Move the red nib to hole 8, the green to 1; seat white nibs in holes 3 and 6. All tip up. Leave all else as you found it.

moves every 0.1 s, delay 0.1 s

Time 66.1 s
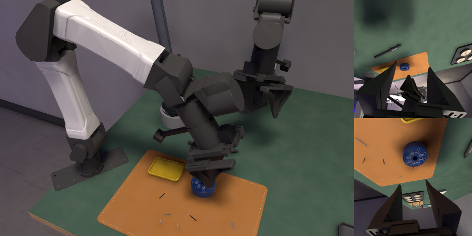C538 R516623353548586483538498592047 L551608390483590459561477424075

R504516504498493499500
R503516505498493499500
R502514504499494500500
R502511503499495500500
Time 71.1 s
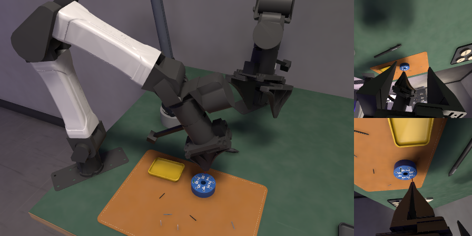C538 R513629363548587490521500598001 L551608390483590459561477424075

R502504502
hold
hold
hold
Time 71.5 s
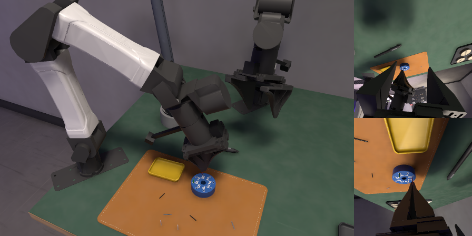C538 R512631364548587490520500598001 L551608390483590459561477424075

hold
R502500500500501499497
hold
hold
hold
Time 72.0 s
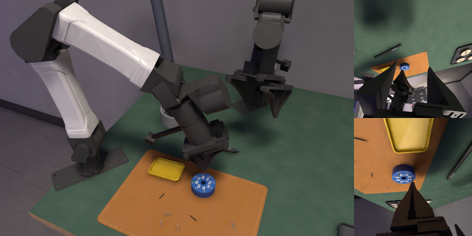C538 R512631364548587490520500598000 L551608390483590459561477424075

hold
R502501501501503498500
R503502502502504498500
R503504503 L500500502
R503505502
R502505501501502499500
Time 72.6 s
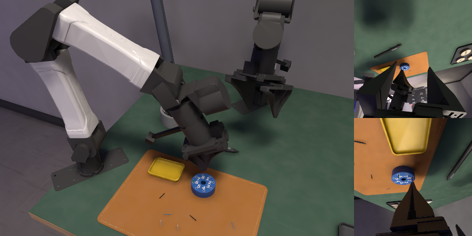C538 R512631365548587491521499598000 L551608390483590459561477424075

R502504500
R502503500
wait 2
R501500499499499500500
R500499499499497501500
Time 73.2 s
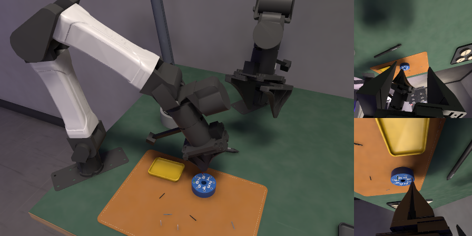C538 R513632365549587491522498597000 L551608390483590459561477424075

R500499499498497500500
R501500499
R500502499499497500500
R501504499
R500504499499498500500
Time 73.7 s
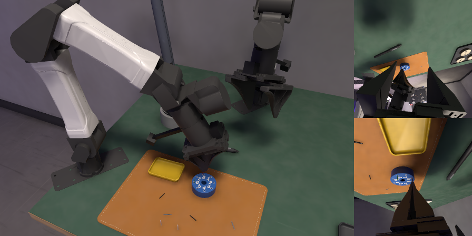C538 R513632365549587491521499598000 L551608390483590459561477424075

hold
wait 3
R498499500
R497495500499498501500
R498494500
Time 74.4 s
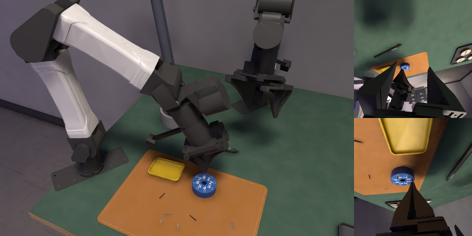C538 R513632365550586491520499598001 L551608390483590459561477424075

R498493500
hold
R498497499
hold
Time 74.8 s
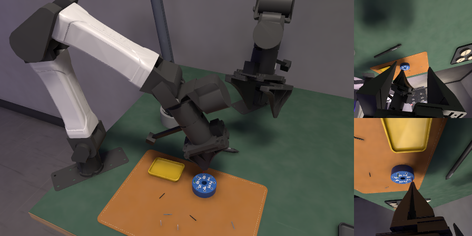C538 R513631365550586491519500598001 L551608390483590459561477424075

hold
hold
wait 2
R505496499499500494500
R510493498498501489500
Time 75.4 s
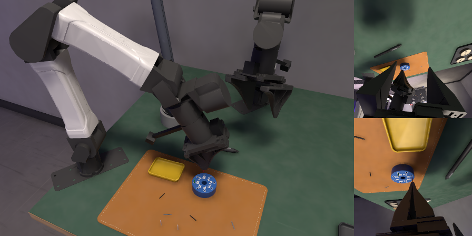C538 R513630365549586491518500598001 L551608390483590459561477424075

R509495498498502485500
R508498498498502485500
R505500498
R504500499499502493500
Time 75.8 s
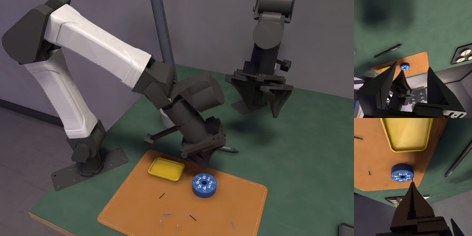C538 R513630365556582490519500598001 L551608390483590459561477424075

R504499499
hold
hold
hold
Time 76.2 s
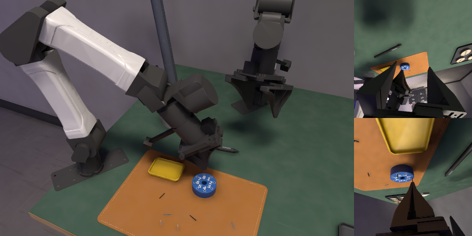C538 R513631365560579489519499598001 L551608390483590459561477424075

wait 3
R503500498499499499500
R503503497498498499500
R503505498
R502507498
R502505499498498499500
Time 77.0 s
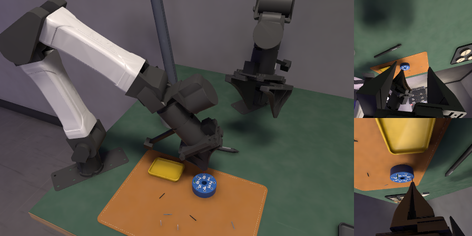C538 R513631365560579489519499598001 L551608390483590459561477424075

R502503499
R501502499499499500500
hold
hold
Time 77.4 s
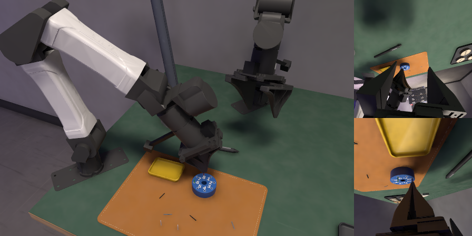C538 R513633365560579489518500598001 L551608390483590459561477424075

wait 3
R502501499
R503503499499499499500
R502504499
R502504499
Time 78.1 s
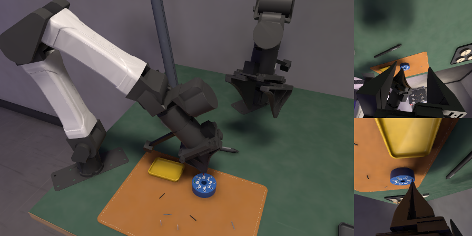C538 R513633365560579489518500598001 L551608390483590459561477424075

hold
R502501499
hold
hold
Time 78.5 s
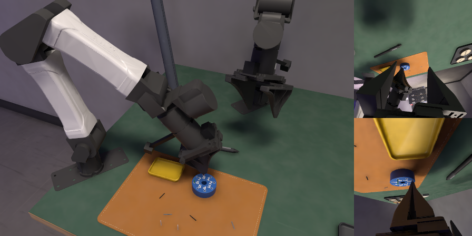C538 R513634365560579489517500598001 L551608390483590459561477424075

R501501500500500500511
hold
hold
hold
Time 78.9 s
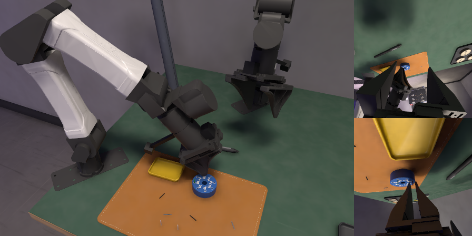C538 R513634365560579489517500598012 L551608390483590459561477424075

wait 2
R496499500501501503500
R492497501502503506500
R489492500502504509500
R485488499503505511500
R482488496503505512500
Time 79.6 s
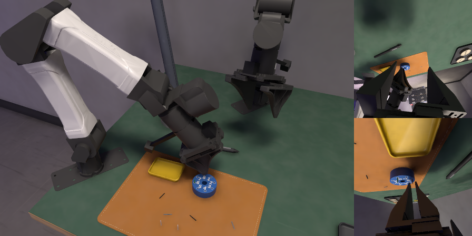C538 R513633365559580489518500598012 L551608390483590459561477424075

R478490492503505511500
R477496489503505511500
R477501488503505510500
R483505490502505508500
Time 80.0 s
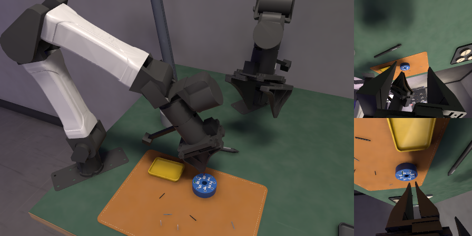C538 R511629362553584488523500597012 L551608390483590459561477424075

R489507493502505506500
R493507497
hold
hold
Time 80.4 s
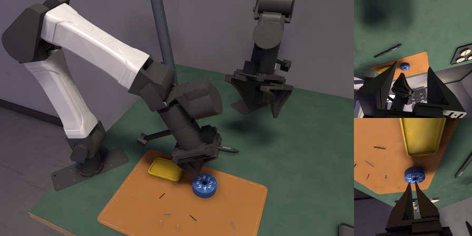C538 R507630359547587486528500596012 L551608390483590459561477424075

R498502500
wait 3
R502504500499499500500
R504506499498498498500
R504509498
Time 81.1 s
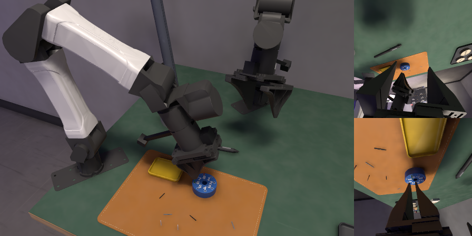C538 R507631359546588487529500596012 L551608390483590459561477424075

R504510497498498498500
R504509497
R503507498499499499500
R502504498
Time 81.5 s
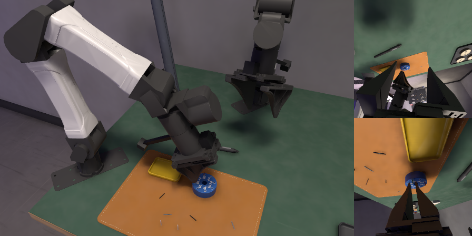C538 R506634359546588486528500596012 L551608390483590459561477424075

R502502498
hold
hold
hold
hold
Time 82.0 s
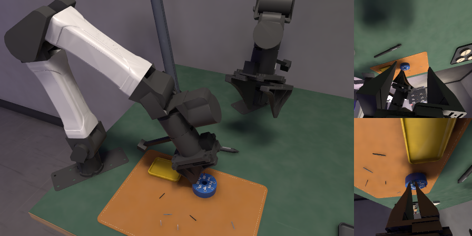C538 R507634359547587486527500596012 L551608390483590459561477424075

hold
R501500499500499500497
hold
R501500499500499500497
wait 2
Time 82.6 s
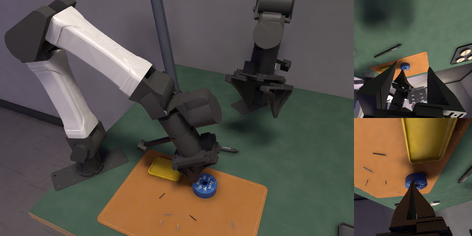C538 R507634359547587486527501596003 L551608390483590459561477424075

hold
hold
R499501501500500500496
hold
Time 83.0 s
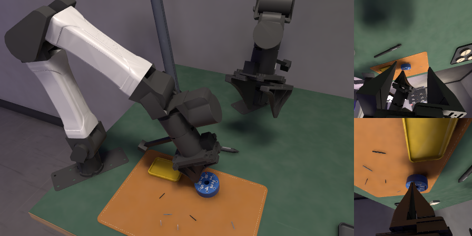C538 R507634358547587486527501596002 L551608390483590459561477424075

hold
hold
hold
R498502502501500501511
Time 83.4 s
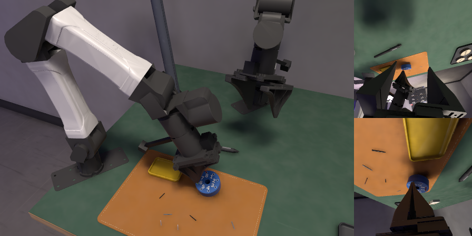C538 R507634358548587485527501596001 L551608390483590459561477424075

hold
hold
hold
hold
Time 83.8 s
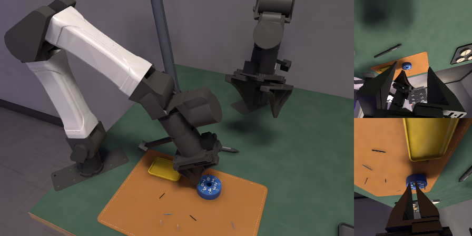C538 R507634358548587485527501596012 L551608390483590459561477424075

hold
hold
hold
hold
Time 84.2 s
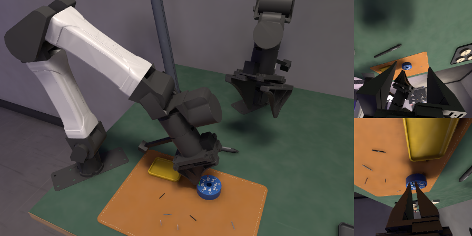C538 R507634358548587485527501596012 L551608390483590459561477424075

hold
hold
hold
hold
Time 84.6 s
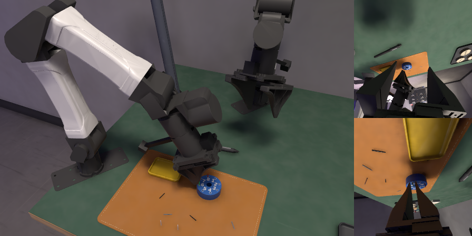C538 R507634358548587485527501596012 L551608390483590459561477424075

hold
hold
hold
hold
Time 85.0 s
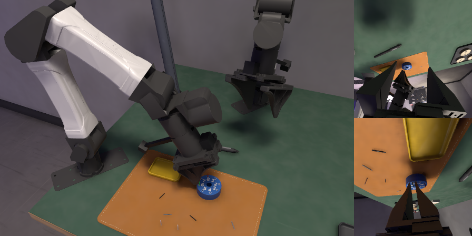C538 R507634358548587485527501596012 L551608390483590459561477424075

hold
hold
hold
hold
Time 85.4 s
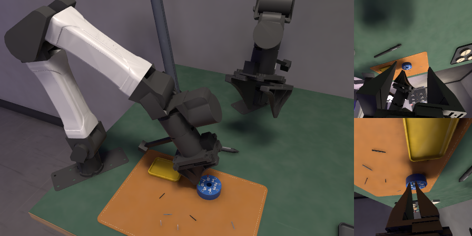C538 R507634358548587485527501596012 L551608390483590459561477424075

hold
hold
hold
hold
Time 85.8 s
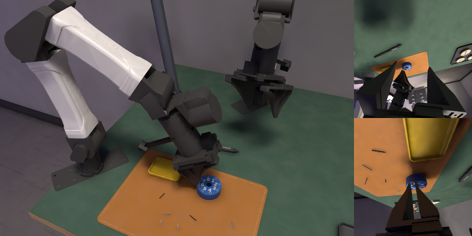C538 R507634358548587485527501596012 L551608390483590459561477424075

hold
hold
hold
hold
